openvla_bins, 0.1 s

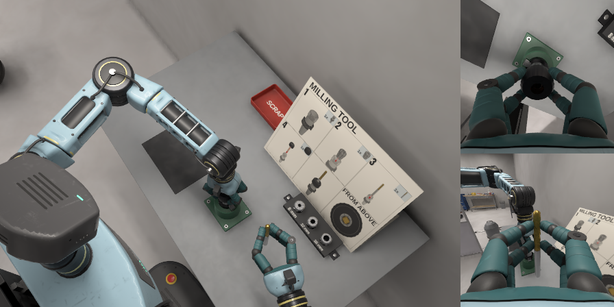R 83 177 896, -29 -85 44, 96 -28 10, 7, tips 19 -12 131, 19 11 131, -19 11 131, -19 -11 131. L -13 110 1134, 4 45 89, 91 36 -22, 31, tips 19 24 130, 19 -23 130, -19 -21 130, -19 21 130. Base. Camera 1189, -4 -45 -89

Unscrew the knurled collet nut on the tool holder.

128 128 128 128 128 128 0 128 128 128 128 128 128 128 128 128 128 128 128 128 127 128 126 109 90 36 128 128 128 128 128 128 128 128 128 128 128 128 128 128 128
